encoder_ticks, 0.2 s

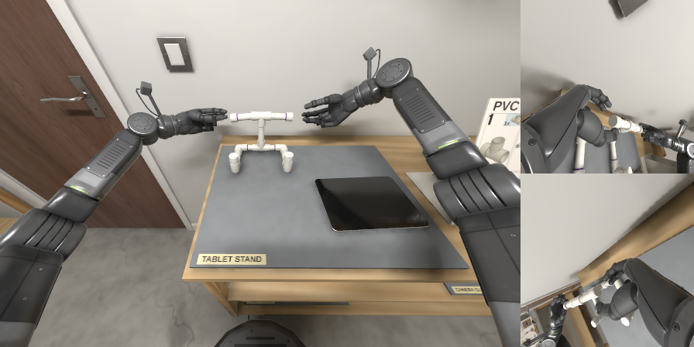R joints 92 31 -52 53 101 -78 87, 697 -150 162, -2 98 -18, 55 -14 -82, 44, tips 15 17 124, 24 76 125, 6 76 125, -10 40 66, -21 39 60. L joints 74 37 -49 70 117 -40 50, 698 125 147, 1 -100 0, -96 -1 28, 43, tips 15 -18 124, 23 -76 125, 6 -76 125, -10 -40 66, -21 -40 59. Torso joints 178. Base. Head 0 35. Camera 169 0 411, 71 0 -71, 0 -100 0
3099,2402,1452,2646,3193,1160,3040,44,15,17,124,24,76,125,6,76,125,-10,40,66,-21,39,60,2894,2474,1491,2843,3376,1594,2613,43,15,-18,124,23,-76,125,6,-76,125,-10,-40,66,-21,-40,59,178,0,0,2048,2048,2445

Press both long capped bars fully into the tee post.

3056,2397,1493,2614,3248,1165,3031,43,15,17,124,24,76,125,6,76,125,-10,41,66,-21,39,60,2894,2474,1491,2843,3376,1594,2613,43,15,-18,124,23,-76,125,6,-76,125,-10,-40,66,-21,-40,59,178,0,0,2048,2047,2447
